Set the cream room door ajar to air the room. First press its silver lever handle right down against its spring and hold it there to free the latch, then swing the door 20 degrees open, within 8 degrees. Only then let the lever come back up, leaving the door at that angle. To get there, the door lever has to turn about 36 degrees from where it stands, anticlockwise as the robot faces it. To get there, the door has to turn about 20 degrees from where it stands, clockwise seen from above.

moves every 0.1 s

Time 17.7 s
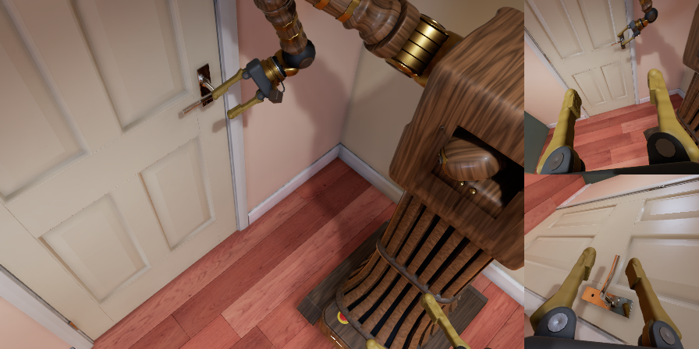C555 R477696436415544472449417522047e510600435 L551668300444516582582498557100e637604270

R489517506516514513500e484528488
R490514506516514513500
R492512507516514513500
R493509506515515514500
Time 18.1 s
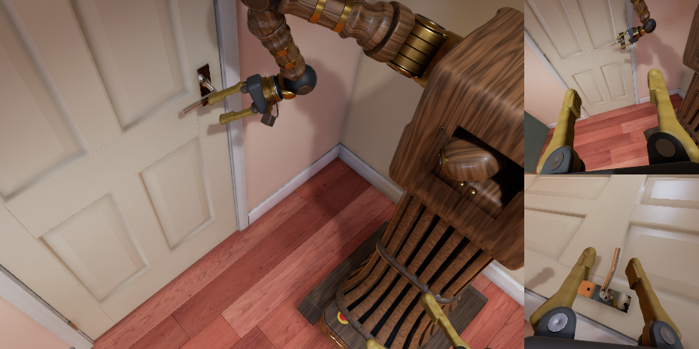C555 R473701438406534493465407513047e505610433 L551668300444516582582498557100e637604270

R494507506514515514500
R494504506514515514500
R495502506513514513500
R497500505511512512500
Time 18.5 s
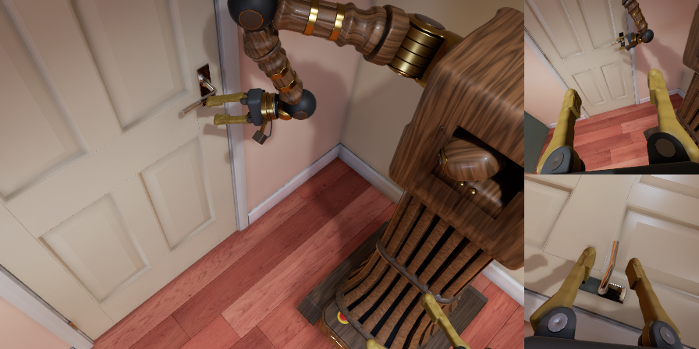C555 R471703439403519513482402503047e502620433 L551668300444516582582498557100e637604270

R498499504509510510500
R500499504506507507500
R500499502504504504500
R501499502502502501500
